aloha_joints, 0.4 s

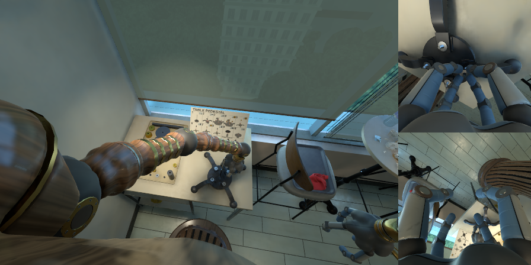R joints 107 89 -128 135 60 -65 -55, 304 -500 1283, 0 0 -100, 0 100 0, 80, tips 0 -50 179, 50 0 179, 0 50 179, -50 0 179. L joints -3 46 -100 42 64 -62 -124, 557 -42 937, -11 12 -99, 99 -3 -12, 17, tips 0 18 179, 19 0 178, 0 -19 179, -18 0 178. Torso joints 821. Base. Camera 103 16 2052, 52 17 -84, 31 -95 0
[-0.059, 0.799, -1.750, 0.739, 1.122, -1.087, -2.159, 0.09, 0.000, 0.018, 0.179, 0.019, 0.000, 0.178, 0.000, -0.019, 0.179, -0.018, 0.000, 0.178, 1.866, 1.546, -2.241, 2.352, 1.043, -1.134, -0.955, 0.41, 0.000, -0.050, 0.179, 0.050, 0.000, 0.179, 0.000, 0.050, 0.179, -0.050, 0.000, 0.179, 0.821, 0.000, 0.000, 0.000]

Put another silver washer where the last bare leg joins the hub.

[-0.072, 0.795, -1.744, 0.720, 1.123, -1.078, -2.166, 0.01, 0.000, 0.012, 0.176, 0.010, 0.001, 0.173, 0.000, -0.009, 0.174, -0.010, 0.001, 0.174, 1.866, 1.546, -2.241, 2.352, 1.043, -1.134, -0.955, 0.41, 0.000, -0.050, 0.179, 0.050, 0.000, 0.179, 0.000, 0.050, 0.179, -0.050, 0.000, 0.179, 0.821, 0.000, 0.000, 0.000]
